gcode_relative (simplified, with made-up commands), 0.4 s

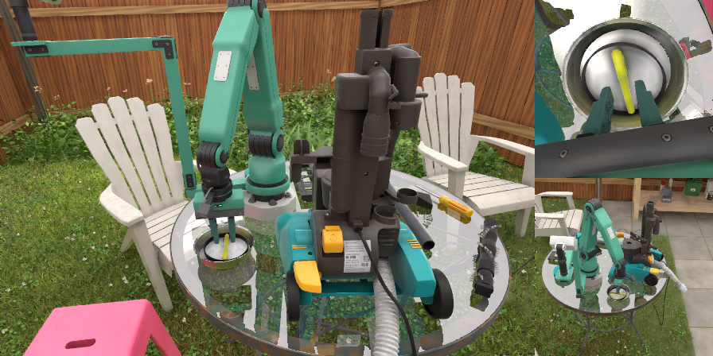R 198 -158 53, -3 2 -100, -17 -99 -2, 28. Camera 826 -182 502, -88 19 -43, 23 97 -4

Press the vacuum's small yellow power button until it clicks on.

G91 G1 X61.9 Y-5.6 Z52.8 A3.8 B5.0 C4.4 S28.5
